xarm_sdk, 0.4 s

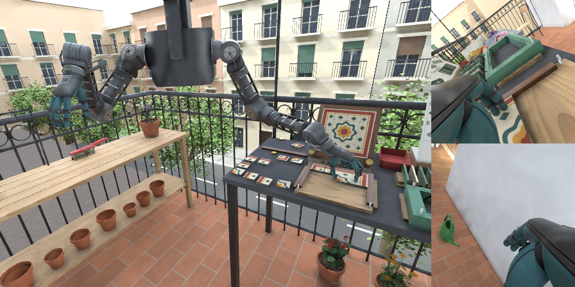R 557 -244 375, 0 0 -100, 100 0 0, 96, tips 15 -12 123, 21 106 124, 4 106 125, -13 107 122. L 365 723 42, 10 19 -98, -47 -86 -21, 62, tips 15 -9 124, 24 -85 126, 7 -86 125, -10 -40 66. Base. Camera 1209 273 533, -93 -10 -36, -8 99 -6
right.set_servo_cartesian([556.7, -243.6, 374.9, -180.0, 0.0, 90.0])
right.set_gripper_position(850)
right.move_thumb(15.0, -12.0, 123.1)
right.move_index(21.1, 105.6, 124.2)
right.move_middle(4.0, 106.3, 125.3)
right.move_ring(-12.5, 106.7, 121.6)
left.set_servo_cartesian([365.0, 723.4, 42.3, -167.7, 0.4, -28.7])
left.set_gripper_position(548)
left.move_thumb(15.2, -8.6, 124.4)
left.move_index(24.1, -85.4, 125.6)
left.move_middle(6.7, -85.5, 125.4)
left.move_ring(-9.9, -40.3, 65.9)
base.move(0.0, 0.0, 0.0)

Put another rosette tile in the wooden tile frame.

right.set_servo_cartesian([556.6, -243.5, 374.9, -180.0, 0.0, 90.0])
left.set_servo_cartesian([352.8, 674.4, 64.5, -172.0, 0.6, -48.4])
left.set_gripper_position(545)
left.move_thumb(15.5, -8.5, 124.3)
left.move_index(24.0, -85.6, 125.7)
left.move_middle(6.7, -85.7, 125.4)
left.move_ring(-10.0, -40.3, 65.3)
